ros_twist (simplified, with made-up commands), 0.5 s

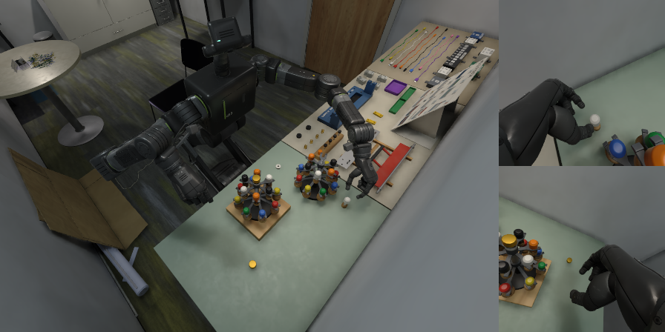R 401 -404 277, 2 20 -98, 99 -15 -1, 19, tips 16 23 124, 15 71 125, 7 43 74, -10 40 66, -21 39 59. L 706 35 96, -6 -43 -90, -99 13 0, 19, tips 15 -23 125, 15 -71 126, 6 -43 74, -10 -41 66, -21 -39 60. Base. Camera 788 -553 913, -46 40 -80, 71 70 -6

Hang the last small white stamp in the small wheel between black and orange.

right_twist: {linear: {x: 0.001, y: 0.002, z: 0.000}, angular: {x: 0.00, y: 0.00, z: 0.00}}
right_gripper: {position: 0.019}
right_thumb: {thumb_x: 0.000, thumb_y: 0.000, thumb_z: 0.000}
right_index: {index_x: 0.000, index_y: 0.000, index_z: 0.000}
right_middle: {middle_x: 0.000, middle_y: 0.000, middle_z: 0.000}
right_ring: {ring_x: 0.000, ring_y: 0.000, ring_z: 0.000}
right_little: {little_x: 0.000, little_y: 0.000, little_z: 0.000}
left_twist: {linear: {x: -0.003, y: -0.013, z: -0.028}, angular: {x: 0.00, y: 0.00, z: 0.00}}
left_gripper: {position: 0.019}
left_thumb: {thumb_x: -0.001, thumb_y: -0.004, thumb_z: 0.000}
left_index: {index_x: 0.000, index_y: 0.005, index_z: 0.000}
left_middle: {middle_x: 0.000, middle_y: 0.000, middle_z: 0.000}
left_ring: {ring_x: 0.000, ring_y: 0.000, ring_z: 0.000}
left_little: {little_x: 0.000, little_y: 0.000, little_z: 0.000}
cmd_vel: {linear: {x: 0.000, y: 0.000}, angular: {z: 0.000}}
